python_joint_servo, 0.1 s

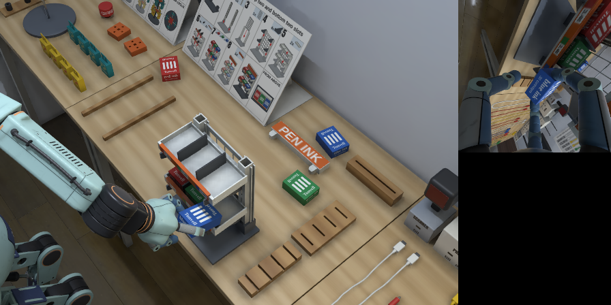R joints 68 22 88 48 60 -90, 333 -479 1028, 56 0 -83, 83 -1 56, 56, tips 0 -33 147, 33 19 147, -32 19 147. Torso joints 187. Base. Camera 34 -1020 2062, 39 48 -79, 77 -64 -1
arm.servo_j([1.192, 0.391, 1.543, 0.845, 1.051, -1.562])
arm.gripper.move(0.056)
arm.move_thumb(0.000, -0.033, 0.147)
arm.move_index(0.033, 0.019, 0.147)
arm.move_middle(-0.032, 0.019, 0.147)
torso.move(0.187)
base.move(0.000, 0.000, 0.000)

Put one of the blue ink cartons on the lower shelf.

arm.servo_j([1.147, 0.419, 1.508, 0.844, 1.025, -1.524])
arm.gripper.move(0.041)
arm.move_index(-0.012, 0.012, 0.127)
arm.move_middle(0.011, 0.011, 0.127)
